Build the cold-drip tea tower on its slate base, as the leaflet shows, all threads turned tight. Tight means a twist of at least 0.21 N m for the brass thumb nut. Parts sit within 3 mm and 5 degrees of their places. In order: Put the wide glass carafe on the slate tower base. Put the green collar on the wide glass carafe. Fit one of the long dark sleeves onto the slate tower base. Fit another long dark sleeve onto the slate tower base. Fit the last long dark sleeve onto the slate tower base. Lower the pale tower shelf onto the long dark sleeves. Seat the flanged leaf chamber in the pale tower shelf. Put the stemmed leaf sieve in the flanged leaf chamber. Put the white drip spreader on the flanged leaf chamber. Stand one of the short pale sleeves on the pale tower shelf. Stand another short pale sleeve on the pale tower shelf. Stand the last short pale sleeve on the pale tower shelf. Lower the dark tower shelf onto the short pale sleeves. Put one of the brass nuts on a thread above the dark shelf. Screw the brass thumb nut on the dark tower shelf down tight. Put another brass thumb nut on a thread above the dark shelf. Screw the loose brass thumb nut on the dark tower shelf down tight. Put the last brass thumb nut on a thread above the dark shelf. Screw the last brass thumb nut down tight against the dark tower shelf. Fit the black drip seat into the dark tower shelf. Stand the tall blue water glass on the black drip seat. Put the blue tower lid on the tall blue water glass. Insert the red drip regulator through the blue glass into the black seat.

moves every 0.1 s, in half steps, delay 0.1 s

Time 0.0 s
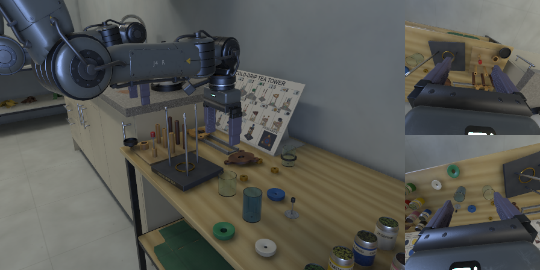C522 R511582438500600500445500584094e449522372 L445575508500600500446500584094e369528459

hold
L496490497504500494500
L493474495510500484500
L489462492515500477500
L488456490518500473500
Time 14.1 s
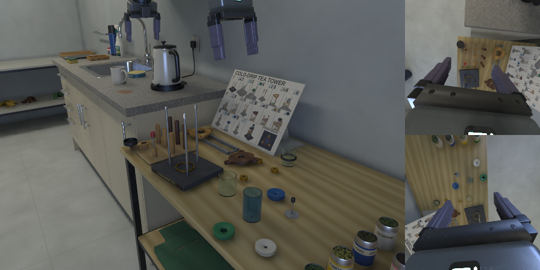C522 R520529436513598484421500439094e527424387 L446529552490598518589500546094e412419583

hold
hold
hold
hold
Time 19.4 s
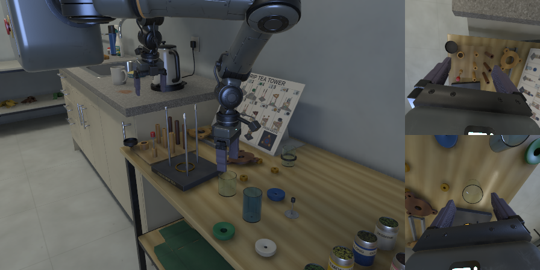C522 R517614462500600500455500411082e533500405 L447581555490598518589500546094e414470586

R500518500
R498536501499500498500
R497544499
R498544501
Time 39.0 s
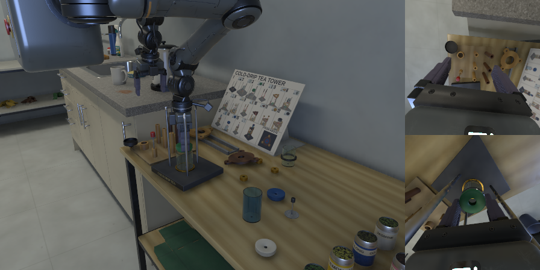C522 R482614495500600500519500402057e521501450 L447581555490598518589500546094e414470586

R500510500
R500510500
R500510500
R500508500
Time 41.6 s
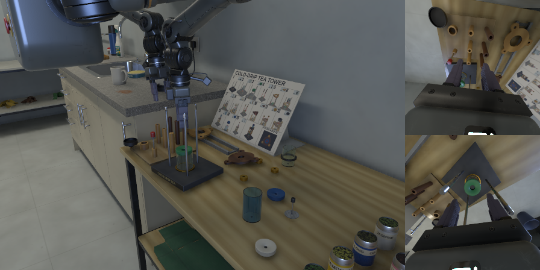C522 R482590495501600500519500402064e523487447 L460589553511598481587500550043e394486595

R506418490 L535520494468496480500
R512424483500502500500e504446462 L533520495469496482500
R518438473501506502500e506456453 L532520493469496482500
R522456467500514504500 L530520494471496481500
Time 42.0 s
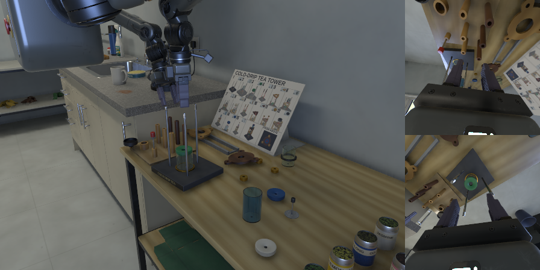C522 R483573492501600501518500402064e524475440 L467593552525588459585500552043e387494596

R523474464500524504500 L527520496471496481500
R526488461500532504500 L522528496475498485500
R528500457501536506500 L520546499487498491500e521528497
R533508453503536505500 L517552498
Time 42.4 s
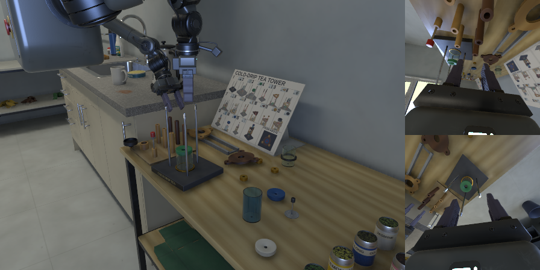C522 R490568483497600502494501400064e528472423 L473600551536574444584500554043e386503596

R535514448503536505500 L509542500500500500500
R536518445503534505500 L500526500
R538520446503534505500e506520412 L498514501
R539522443501536506500e500518413 L500508500
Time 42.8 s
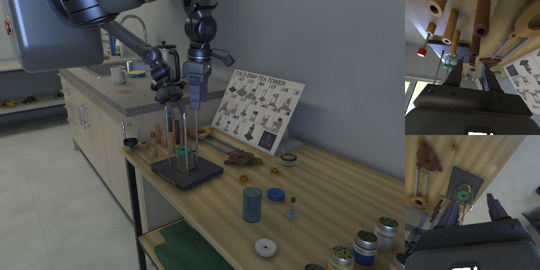C522 R498572471493600505468503405064e531477405 L474607551536574444584500554043e390506595

R539520443501536506500
R539520443503534505500
R539522443503534505500
R540522445503536505500
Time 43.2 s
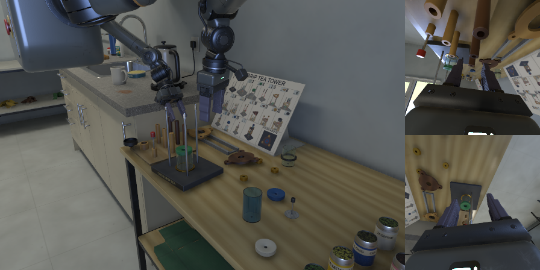C522 R507576458491599509443502418064e529483385 L475608551536574444584500554043e390507595

R540520445503536505500
R536520447502534504500
R535518452500530504500e475510443
R527514465502522504500
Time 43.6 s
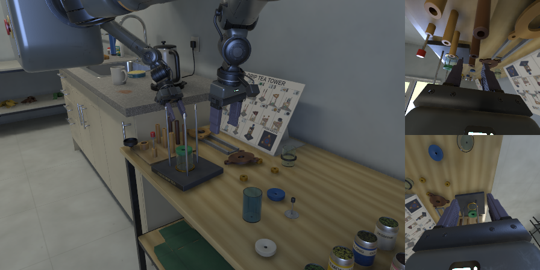C522 R515581447489599513424500435064e523487369 L474607551536574444584500554043e390506595

R514506482501510502500
hold
hold
hold
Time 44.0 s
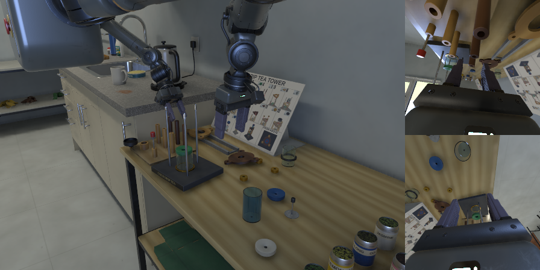C522 R516581444489598514421500439064e521488366 L475607551536574444584500554043e390506595

hold
L507516488
L515532477
L519538471
R502500499 L519536471
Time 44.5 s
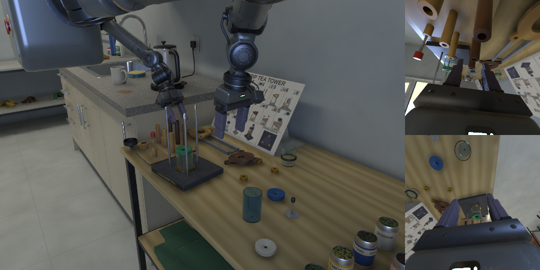C522 R516581444489598514421500439064e521488366 L476611549536574444584500554043e393509594

L516532474
L515528477
L509518487
hold
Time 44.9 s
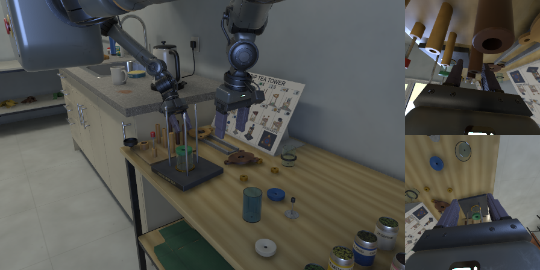C522 R517581444489598514421500439064e521488366 L480619542536574444584500554043e400515592

hold
L498500501500500500466
L500500500
hold
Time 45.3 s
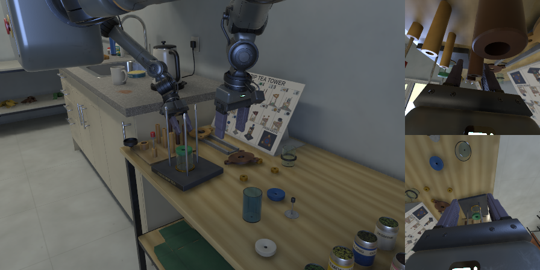C522 R517581444489598514421500439064e521488366 L480619542536574444584500554043e399515592

hold
hold
hold
hold
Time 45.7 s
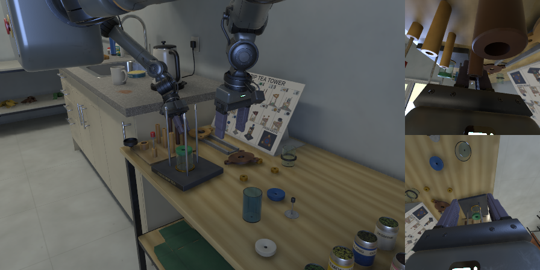C522 R517581444489598514421500439064e521488366 L480619542536574444584500554018e399515592

hold
L500480500
L500458500
L500448500
L500448500e485468510
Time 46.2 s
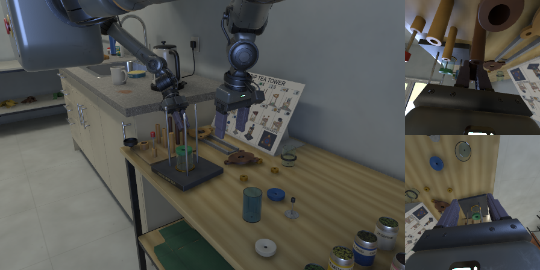C522 R517581444489598514421500439064e521488366 L480612542536574444584500554018e397511593

L500448500e486466509
L500446500500500500500
L500446500
L500448500
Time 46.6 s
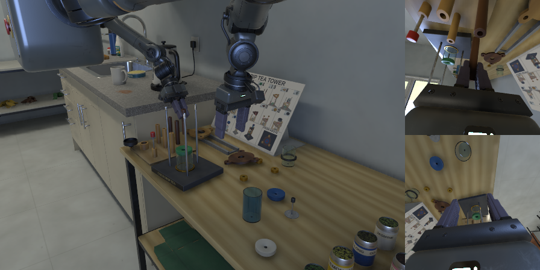C522 R517581444489598514421500439064e521488366 L480601542537574444584500555018e394506595

L502448499
L501448497
L502448495
L503448492
